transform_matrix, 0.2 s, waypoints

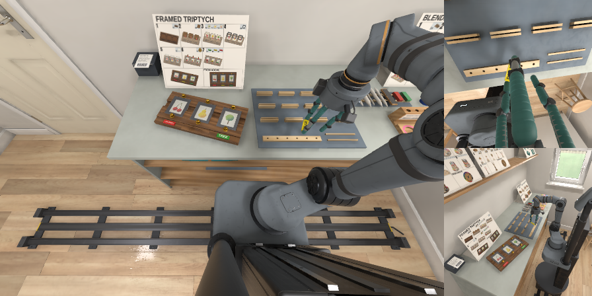R 357 -167 98, 3 -3 -100, 61 -79 4, 65. Base. Camera 4 170 563, 46 1 -89, 3 -100 0
matrix: 0.788 0.615 0.028 0.357 0.615 -0.788 -0.025 -0.167 0.007 0.037 -0.999 0.098; gripper: 0.065
base: 0.000 0.000 0.000

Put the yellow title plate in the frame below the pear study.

matrix: 0.875 0.484 0.033 0.356 0.484 -0.875 -0.021 -0.116 0.019 0.035 -0.999 0.102; gripper: 0.059
